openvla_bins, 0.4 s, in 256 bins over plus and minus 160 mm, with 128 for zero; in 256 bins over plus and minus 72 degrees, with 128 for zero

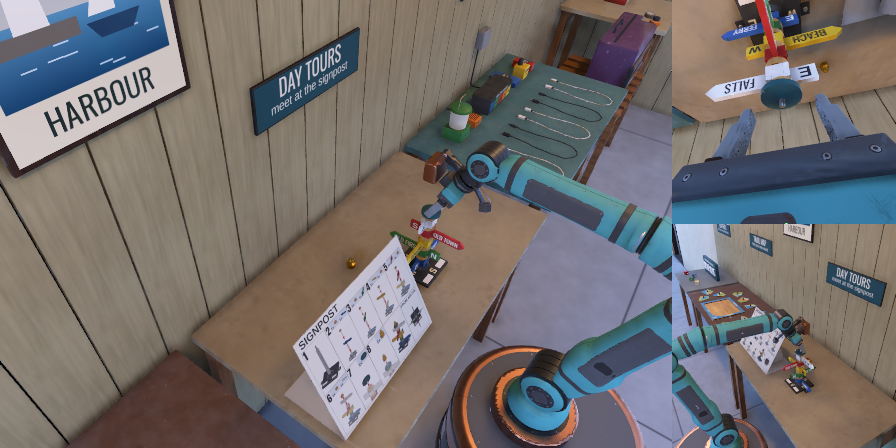R 279 -54 1400, -40 43 81, -59 56 -58, 75. Base. Camera 1203, 2 -72 -70

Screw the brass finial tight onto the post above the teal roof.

83 130 134 122 121 108 121 128 128 128
